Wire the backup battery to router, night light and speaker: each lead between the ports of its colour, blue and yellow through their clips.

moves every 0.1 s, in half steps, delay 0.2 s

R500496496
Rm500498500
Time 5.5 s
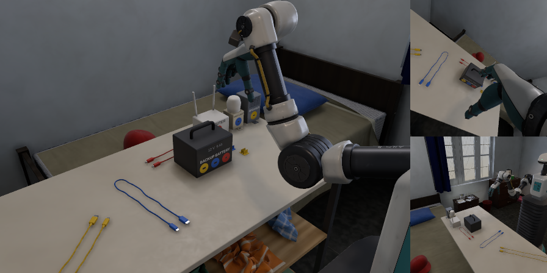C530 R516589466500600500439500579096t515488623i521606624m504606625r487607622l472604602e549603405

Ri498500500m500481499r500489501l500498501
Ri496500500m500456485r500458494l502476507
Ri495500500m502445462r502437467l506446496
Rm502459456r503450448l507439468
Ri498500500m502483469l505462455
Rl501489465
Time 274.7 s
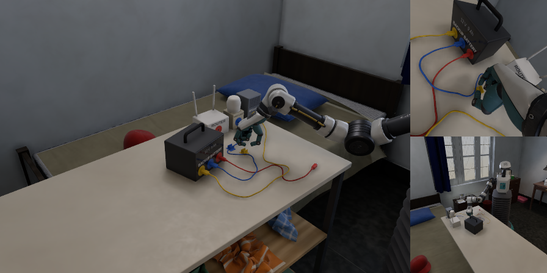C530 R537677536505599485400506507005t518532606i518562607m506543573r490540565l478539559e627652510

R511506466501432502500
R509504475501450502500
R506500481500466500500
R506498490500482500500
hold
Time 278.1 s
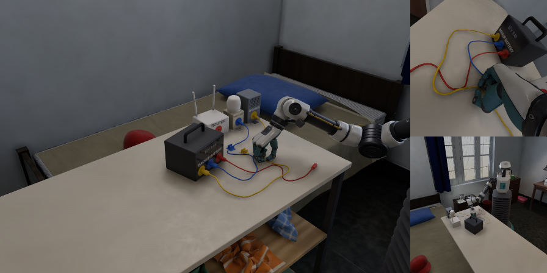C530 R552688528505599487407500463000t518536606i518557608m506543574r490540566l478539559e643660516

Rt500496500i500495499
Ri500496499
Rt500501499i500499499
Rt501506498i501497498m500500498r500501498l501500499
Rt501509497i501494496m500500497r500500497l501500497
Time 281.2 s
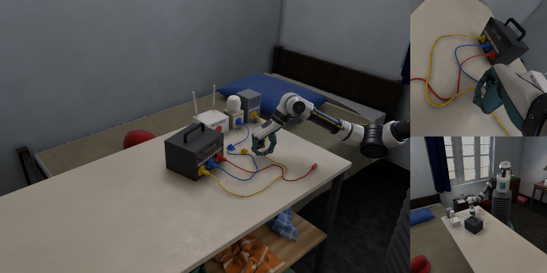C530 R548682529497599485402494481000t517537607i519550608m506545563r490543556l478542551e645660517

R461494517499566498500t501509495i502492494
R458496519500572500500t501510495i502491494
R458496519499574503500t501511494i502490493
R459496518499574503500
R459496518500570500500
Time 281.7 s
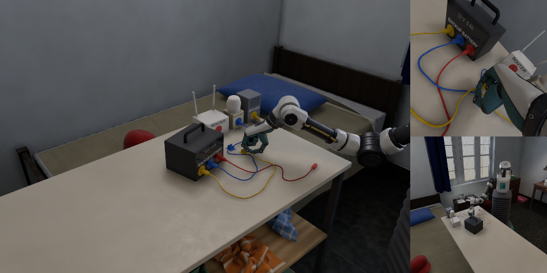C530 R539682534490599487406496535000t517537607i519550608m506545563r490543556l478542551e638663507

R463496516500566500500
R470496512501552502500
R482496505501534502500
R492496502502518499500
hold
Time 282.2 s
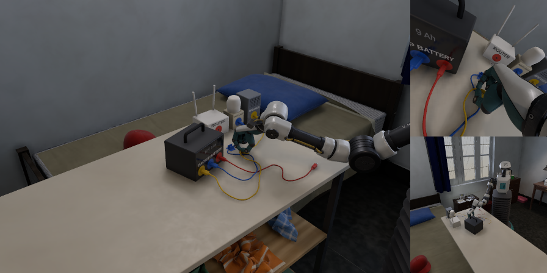C530 R529682538484598493438495578000t518537607i520550608m506545563r490543556l478542551e626658494

hold
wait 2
R502496499501494502500
R502496499501488502500
R502496499499478503500
R502498499498474501500
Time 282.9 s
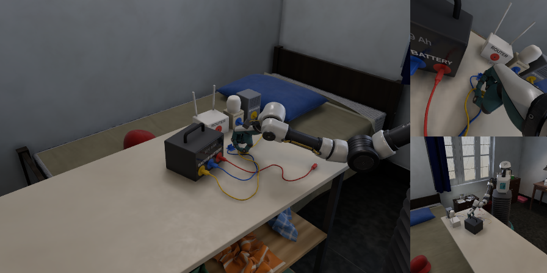C530 R528682539484598494441495580000t518537607i520550608m506545563r490543556l478542551e624657493

R502498499500476500500
R502496499501482502500
hold
hold
hold
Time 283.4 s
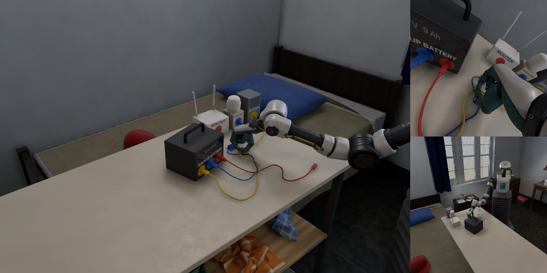C530 R528682539484598491427494568000t518537607i520550608m506545563r490543556l478542551e626658497

R501496497500500500500
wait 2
R502498499
R502502499
R502510499499500498500
R501514497
R501514497
R504510498
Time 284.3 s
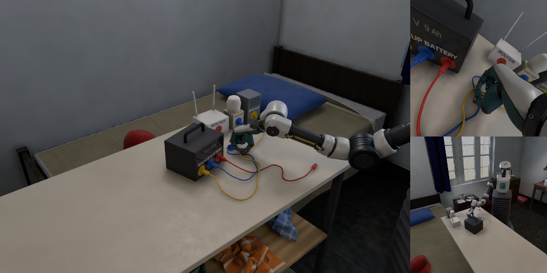C530 R528684539484598490426495567000t518537607i520550608m506545563r490543556l478542551e626658497

R504508498
R502504499
hold
hold
hold
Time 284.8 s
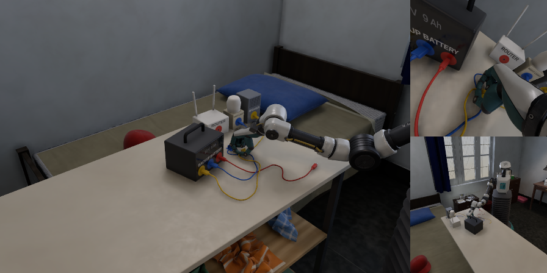C530 R528687539485598490426495567000t518537607i520550608m506545563r490543556l478542551e627658497

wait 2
Rt501509495i501492494m500499501
R503498496t500503497i500500497m500499505r500499502l500499501
Rt500497499i498510499m500500506r500498507l501498506
R503498496t500494500i498512500m500499508r500498509l500498505
R505496497499500498500t500493501i498511501m500499507l500499503
Rt500494502m500499504r500500504l500500502
R504496495i500502500m500500502
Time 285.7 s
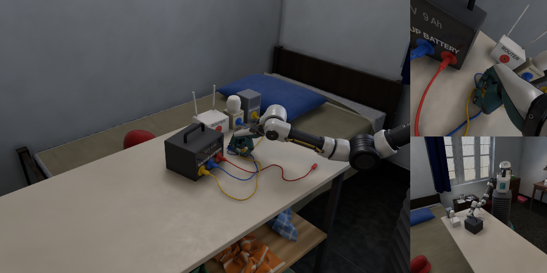C530 R528688539485598490426495567001t518535605i519558607m506544569r490540562l479539556e627659497

hold
Rl500500502
Rt500501500
hold
Rm500500501l501500501
hold
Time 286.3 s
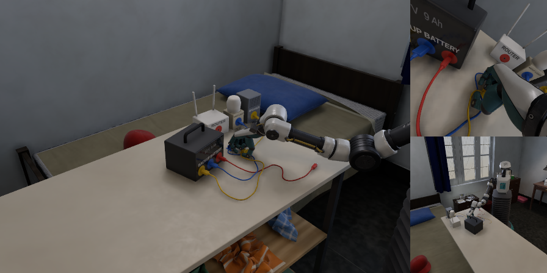C530 R529688538486598490426496567008t518530607i518563607m506543574r490540566l478539559e627659497

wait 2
R503496496m499501501
R503494496
R504494495
R504492495
R504488495
R504484495m501500500
R505480493
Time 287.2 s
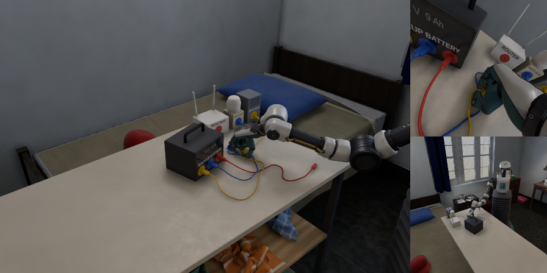C530 R530687538486598490426496567008t518531607i518563607m506544575r490540566l479539560e628659497

R505476493
R509470491502500499500
R515466490504500495500i500499500
R524460485507500492500
R531456481509500491500
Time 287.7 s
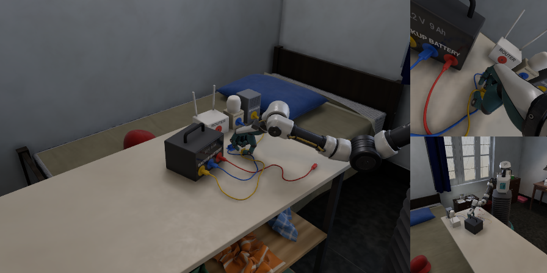C530 R531683537486598490426496567008t518531607i518563607m507544575r490540566l479539560e628659496

R529464482510500492500
R523474488508500493500
R512486493
hold
hold
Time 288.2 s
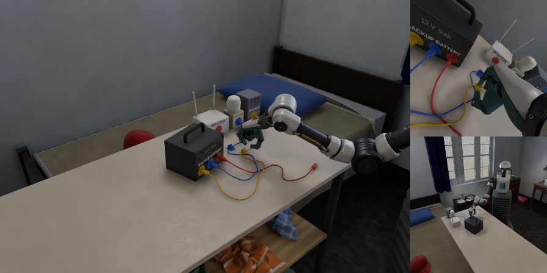C530 R537675533492600497426496567008t518531607i518562607m507544575r490540566l479539560e628661494

R501496497
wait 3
Ri500500501
Rt500497504i498504506
Rt500486513i497517515
Rt501471517i497533516
Rt500464511i499536508
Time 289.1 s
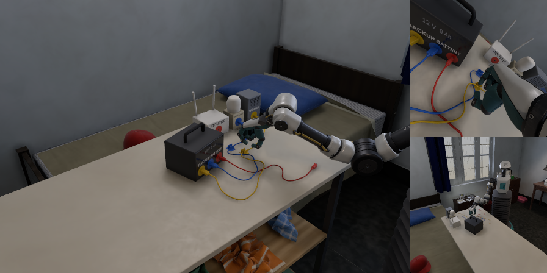C530 R537674533493600497426497567009t518530608i518564610m507544575r490540566l479539560e628660493

Rt499471503
Rt497485499i501510498
Rt497494499
hold
hold
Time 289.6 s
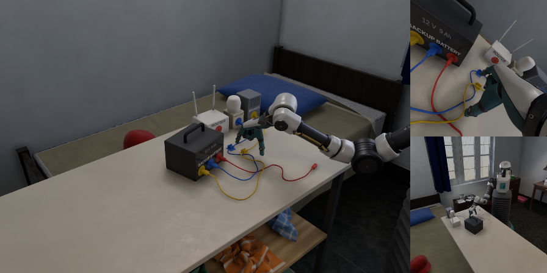C530 R537674533493600497426497567071t516489623i515605624m507544575r490540566l479539560e628660493

R514494492504500495500t500512502i500488502
R529494486509500491500i499482502
R551494477515500485500t500514501i500484501
R570492469519500481500t500510500i500489500
R580492463523500476500t500509500i500489500
R584492461525500475500t500510500i500488500
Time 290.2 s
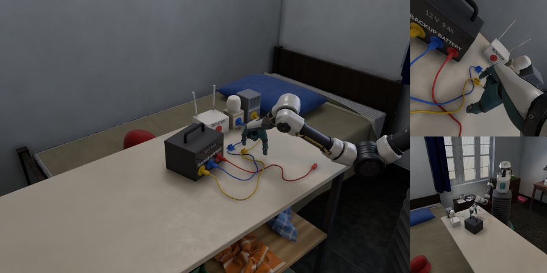C530 R543674531499600503426497567052t515500625i515589626m507544575r490540566l479539560e629663491

R585494463527500474500t500510500i500488500
R579494466525500475500t500509500i500493500
R561494474516500480500t500508500i500495500
R540494481511500487500t500509500i500496500
R519496489t500501499i500495499m500500499
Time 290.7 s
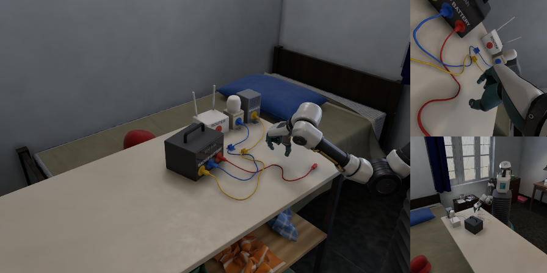C530 R565672524518595525425497566028t515515625i515573626m507544575r490540566l479539560e637670477

R507498496503500496500t501507498i501490498m500499498r500500498l500500498
R502496499t500503499i500498499m500499500r500500499l500499500
Rt501510499i501494499m500500499r500500498l500500499
Rt499501501i499505501m499500501r500500501l500500501
Rt500503500i500498500m499500500r499500500l500501500
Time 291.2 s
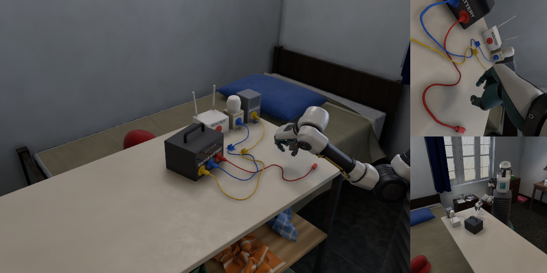C530 R570672522524592530425499566015t516524624i516564624m507543573r490540565l479539559e639672473

R504496498t499497501i499505501m500500501r500500501l500500501 B501501500
R504496500 B502502499
R505498502 B503503499
R508498502500498500500 B503504499
R511496503 B504504499
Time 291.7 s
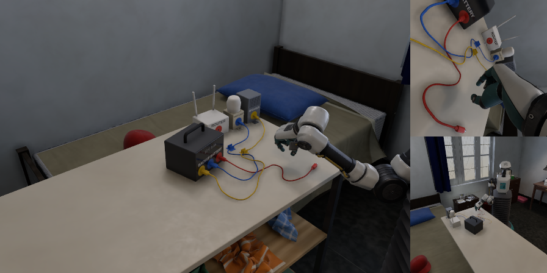C530 R570672522524592530425499566015t515526624i515567625m506543574r490540566l479539560e638672472

R512496505 B505505498
R513496507 B506506498
R513496507 B507507497
R515496508 B508508497
R518498508500498500500 B508509497
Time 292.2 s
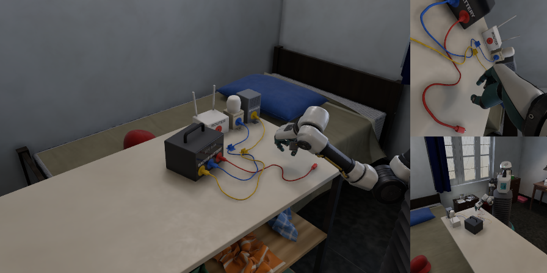C530 R570672522524592529425499566016t515525625i515568625m507543574r490540566l479539560e638673472

R518496508 B509509497
R519496510 B509509497
R520496512500498500500 B510510497
R523498513 B510511496
R522496511 B511511496
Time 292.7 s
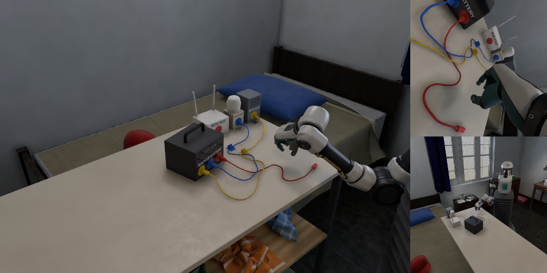C530 R570672522524592529425499566016t515525625i515568625m507543574r490540566l479539560e636674472

R522496511502498499500 B511511496
R523496513 B511512496
R523496513500498500500 B511512496
R525496512 B512512496
R524496514 B512512496
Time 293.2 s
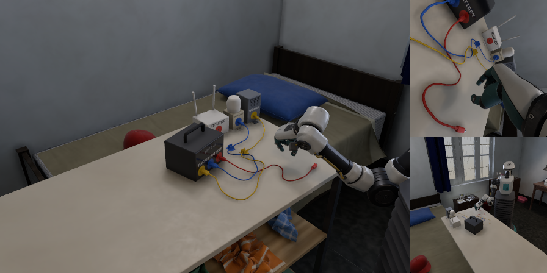C530 R570672522524592530425499566016t515525625i515568625m507543574r490540566l479539560e636676473

R521498514500498500500 B511512496
R523496513 B511512496
R525496512 B512512496
R523496513500498500500 B512511496
R520496512 B511511496
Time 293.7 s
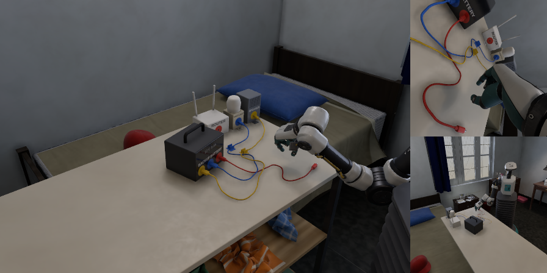C530 R570672522524592530425499566016t515525625i515568625m507543574r490540566l479539560e636677475

R520496512 B510511497
R521496509500498500500 B509510497
R521496509 B509510497
R519496510 B509509496
R516496509 B509509497
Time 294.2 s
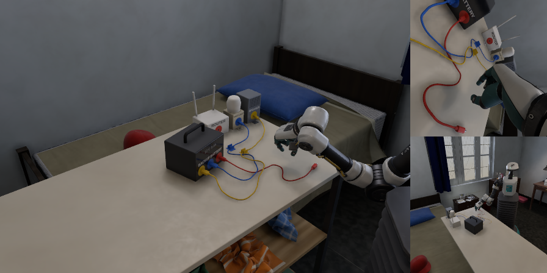C530 R570672522524592529425499566016t515525625i515568625m507543574r490540566l479539560e637676479

R515498508500498500500 B508508497
R515496506 B507507498
R512496505 B506506498
R512496505 B505506498
R509496504 B504505498
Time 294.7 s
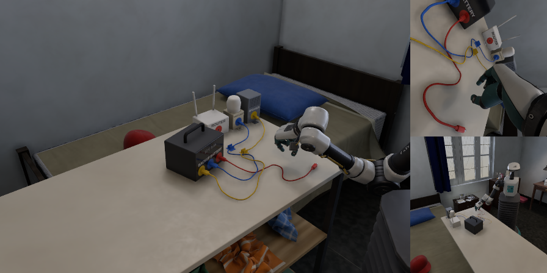C530 R570672522524592530425499566016t515525625i515568625m507543574r490540566l479539560e640674482

R508496502 B504504499
R507496501 B503503499
R504496500 B502502499
hold
hold
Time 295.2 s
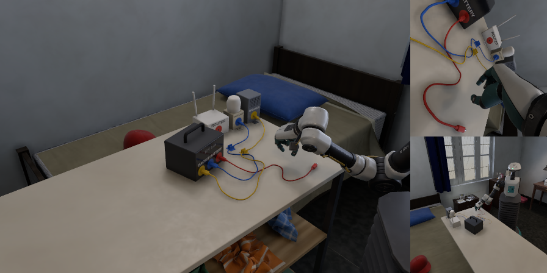C530 R570672522524592529425499566016t515525625i515568625m507543574r490540566l479539560e642672484

hold
R512498493504500498500
R526500486508500493500
R548504479515498485500
R564504472519498481500
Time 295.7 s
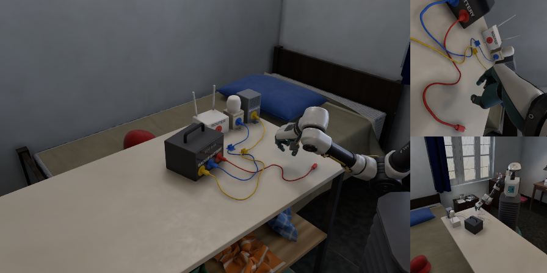C530 R571672522525592530425499566016t515525625i515568625m507543574r490540566l479539560e642672484

R574506469523498479500
R571508468521498480500
R556506474518498483500
R539502483512500489500
R519500492
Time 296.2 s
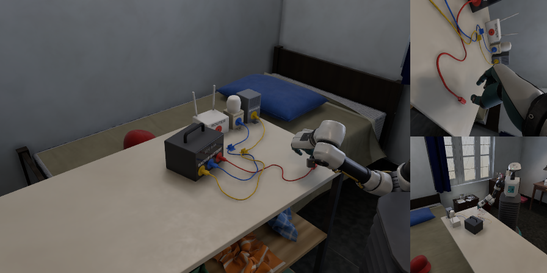C530 R587674516537581545424499565016t515525625i515568625m507543574r490540566l479539560e651679470

R505500497501500497500
hold
hold
hold
hold
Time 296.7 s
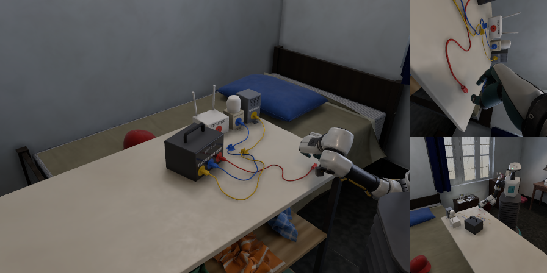C530 R592674514541577549423500564016t515525625i515568625m507543574r490540566l479539560e655680465

R501496497
R500496496
hold
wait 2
R500506496504500498500t500505499i500498499
R500516496508500493500t501510498i501493499m500500498r500500499l500500499
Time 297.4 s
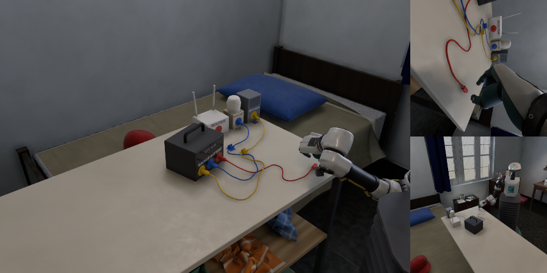C530 R592674514541577549423500564016t515525625i515568625m507543574r490540566l479539560e655680464

R499530494510500490500t500504499i500498500m499500500r499500500l501500500
R499536494513498491500t501507499i501494499m500500498r500500498l500500498
R500534496511498492500t499496501i499503501m500500501r500500501l500500501
R501528497t500503499i500496499m500501500r500500499l500500499
R502518499t499495501i499503501m500500501r500500501l500500501
